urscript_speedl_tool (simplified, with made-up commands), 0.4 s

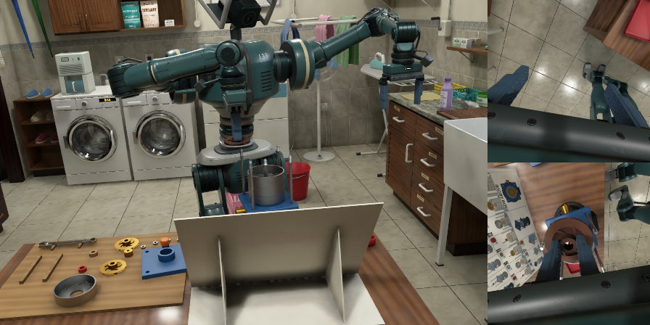R -37 301 1100, 1 100 0, -13 0 99, 23. L 468 295 1333, 0 100 0, -95 0 -31, 110. Base. Camera 1463, -2 33 95, 100 6 0

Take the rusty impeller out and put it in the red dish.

right: speedl(in_tool([0.000, 0.000, 0.000, 0.00, 0.00, 0.00]), a=5)
right: rq_move(255)
left: speedl(in_tool([0.000, 0.000, 0.000, 0.00, 0.00, 0.00]), a=5)
left: rq_move(0)
set_base([0.021, 0.163, -0.149])
